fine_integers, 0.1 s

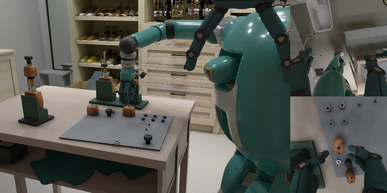R 439 -299 86, 0 0 -100, 46 89 0, 48, tips 0 -33 146, 12 32 147, -12 32 146. L 301 437 381, -1 0 -100, 82 -58 -1, 126, tips 0 75 145, 12 -74 147, -12 -74 147. Base. Camera 485 837 466, -10 -95 -31, -99 10 0
43885,-29937,8619,7372,30524,-2,4794,0,-3303,14577,1152,3193,14677,-1151,3209,14637,30060,43693,38070,-27839,-14427,49,12610,0,7514,14544,1151,-7404,14655,-1151,-7405,14655,0,0,0

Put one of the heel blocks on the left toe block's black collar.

43886,-29937,8119,7362,30526,0,4827,0,-3314,14574,1151,3278,14666,-1152,3186,14635,30062,43696,38068,-27838,-14426,50,12610,0,7514,14544,1152,-7404,14655,-1152,-7405,14655,19,11,-1
